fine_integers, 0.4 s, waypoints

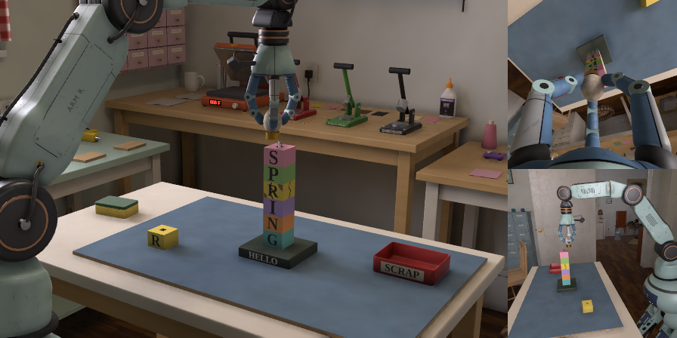R 531 -136 312, 0 0 -100, 85 53 0, 32, tips 0 -24 146, 20 12 146, -21 12 146. Base. Camera -663 -801 586, 83 49 -27, 51 -86 1
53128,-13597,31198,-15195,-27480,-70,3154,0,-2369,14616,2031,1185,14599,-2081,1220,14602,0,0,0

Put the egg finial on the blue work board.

48291,-13229,27452,-19057,-24904,59,1642,0,-289,13631,-466,-315,13102,511,-285,13105,9,22,-1
